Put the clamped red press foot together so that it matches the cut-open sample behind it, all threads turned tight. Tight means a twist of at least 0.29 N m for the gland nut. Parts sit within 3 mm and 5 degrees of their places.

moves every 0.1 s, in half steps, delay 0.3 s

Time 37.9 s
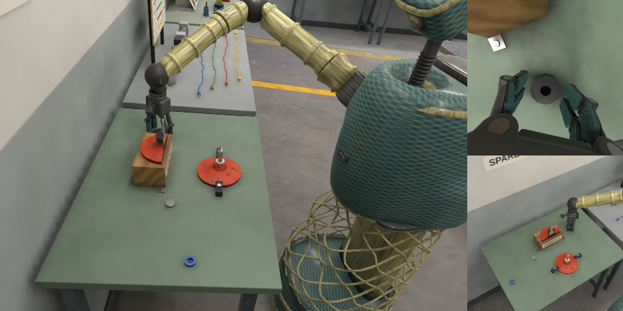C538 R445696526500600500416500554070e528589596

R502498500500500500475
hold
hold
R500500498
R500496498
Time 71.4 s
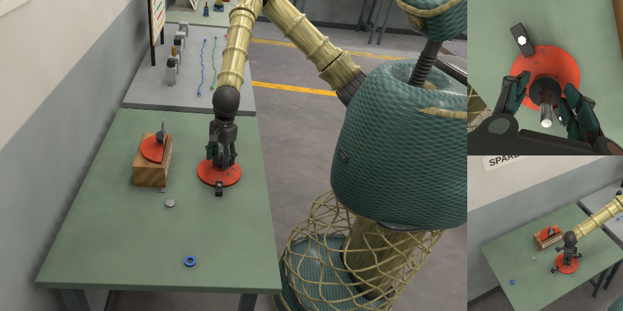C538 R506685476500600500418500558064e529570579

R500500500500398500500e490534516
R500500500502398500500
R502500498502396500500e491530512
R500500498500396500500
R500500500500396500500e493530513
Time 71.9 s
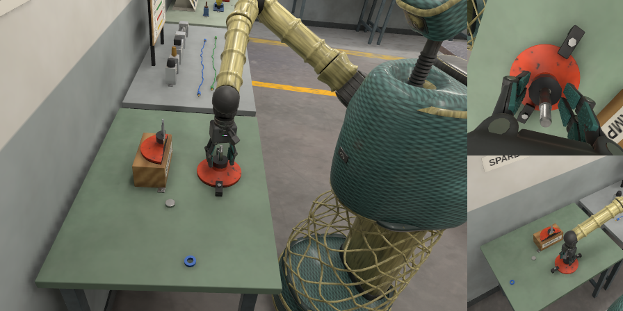C538 R506685476500600500406500465064e526579584

R500500500502396500500
R502500498502404500500e494524511
R500500498500440500500
R500500500500478500500
hold
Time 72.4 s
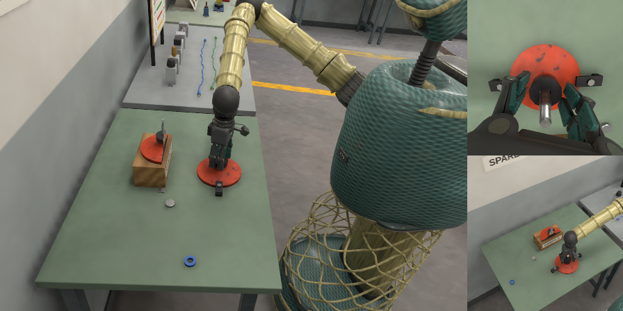C538 R506686476500600500487500401064e523587588

hold
R500500500500502500481
hold
hold
hold
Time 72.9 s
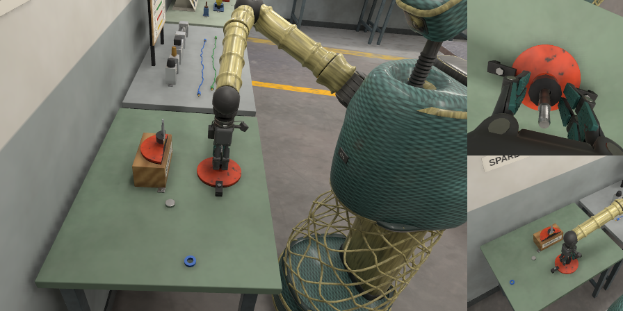C538 R506686476500600500505500400064e523588588

R500500500500506500500
R500500500500544500500
R500500500500584500500e504482493
R500500500500600500500
R500500500498604500500e508476491
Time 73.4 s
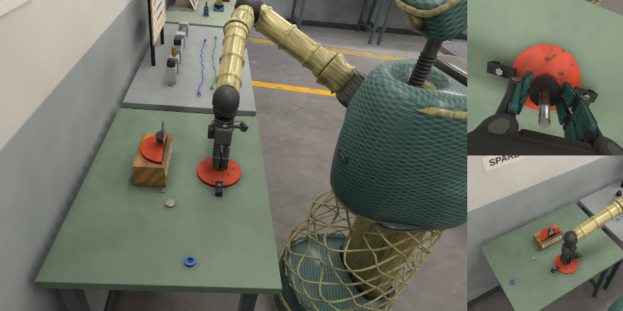C538 R506686476500600500502500400054e523588588

R500500500498604500500
R500500500498604500500e508474489
R500500500500604500500e506476489
R500500500500604502500
R500500500500604502500e509470486
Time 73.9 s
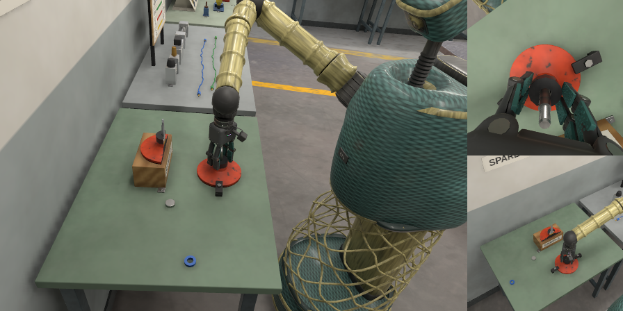C538 R506686476500600500418500443054e525580584

R500500500500606502500
R500500500500604502500e512466482
R500500500500604502500
R500500500500606502500e515462479
R500500500500608500500
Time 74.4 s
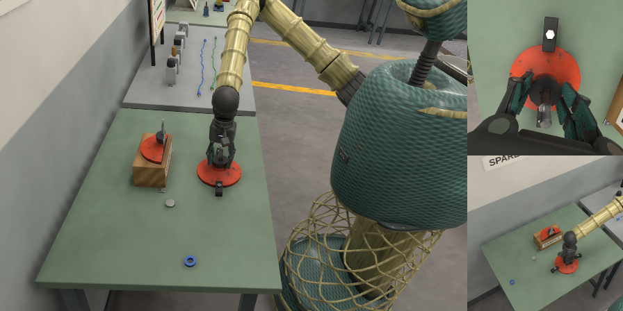C538 R506686476500600500404500528054e527574581

R500500500500608500500e515458468
R500500500500608500500e517456469
R500500500500610500500e520454465
R500500500500610502500e522452462
R500500500500610502500
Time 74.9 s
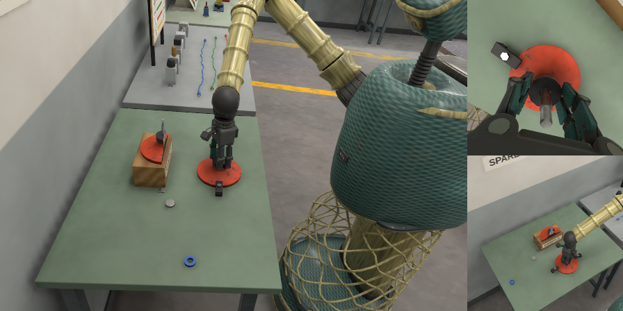C538 R506686476500600500471500596054e531563574

R500500500498610502500e527448450
R500500500500590502500
R500500502500550500500
R500500502498518502500
hold
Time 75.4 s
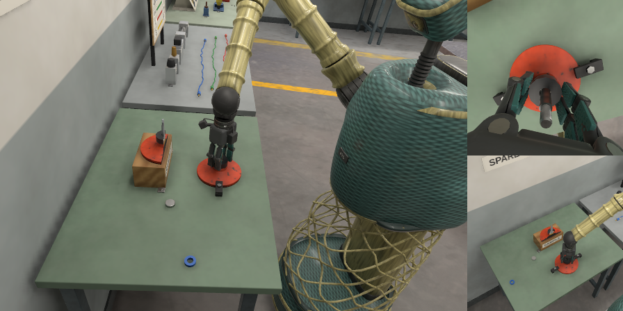C538 R506686476500600500566500575054e536551563

hold
R502500500500502500522
hold
hold
R500498498
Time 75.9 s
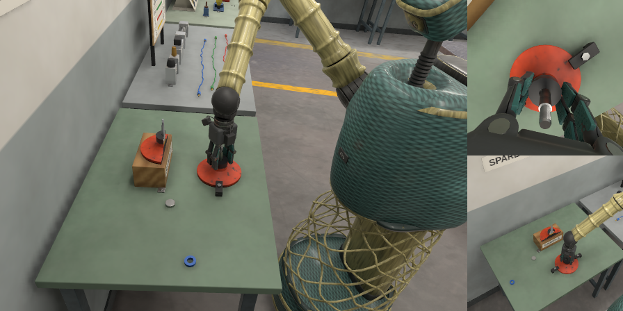C538 R506686476500600500581500559053e538548559

R500492498
R500476500
R500456500e520488521
R500434500e528484530
R500418500500500500511e536480534
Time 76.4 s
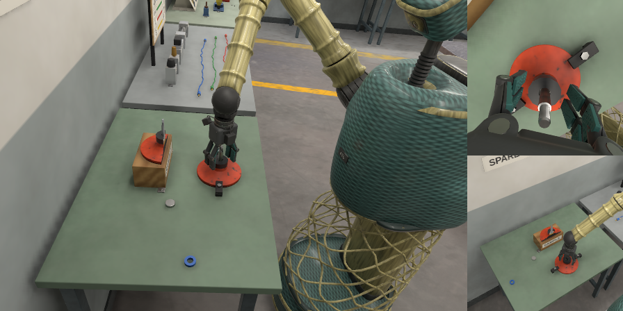C538 R506686476500600500581500558075e539547560

R500408500e542476533
R510404500502500500515e544476532
R527408499e549474531
R543420499500500500509e552474527
R557440502e548474524
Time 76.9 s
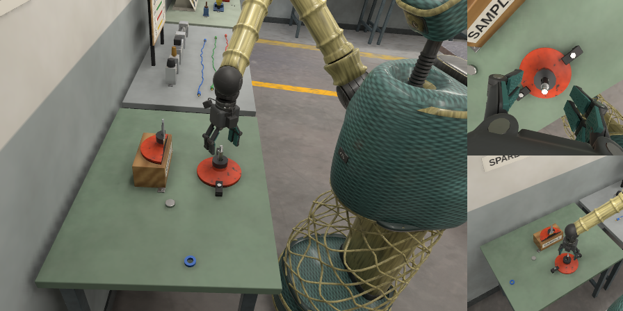C538 R506667477500600499581500558086e547542567

R557460502500500498509e539480518
R545474501e528486512
R529486500e517494506
R513494499e505498503
hold
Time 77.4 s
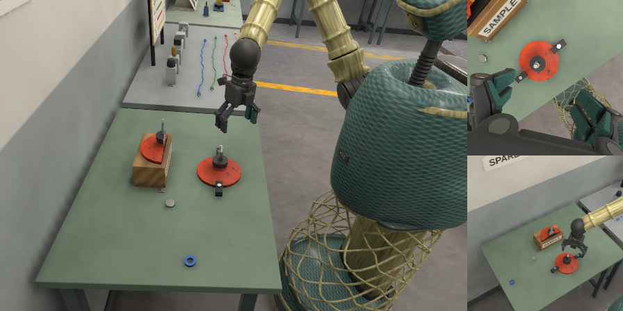C538 R518648477499600500581501559112e560535575

hold
hold
hold
hold
hold
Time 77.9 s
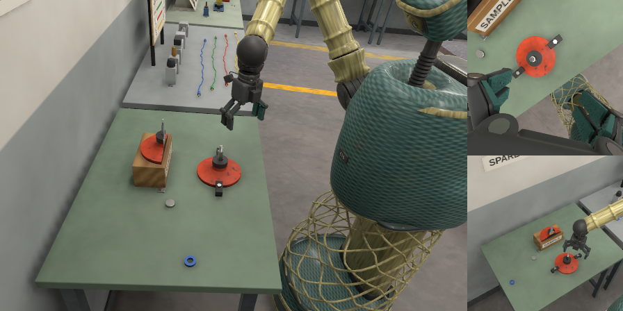C538 R521646477500600500581500559112e563534576

hold
hold
hold
hold
hold
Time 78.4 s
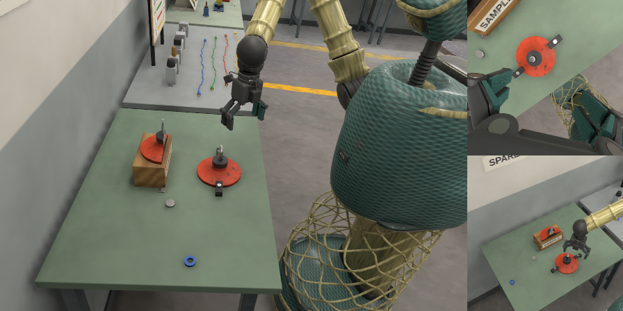C538 R521646477500600500581500559112e563535576

hold
hold
hold
hold
hold
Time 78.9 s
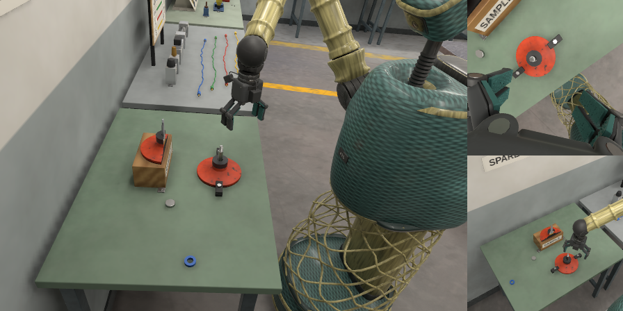C538 R521646477500600500581500559112e563535576

done
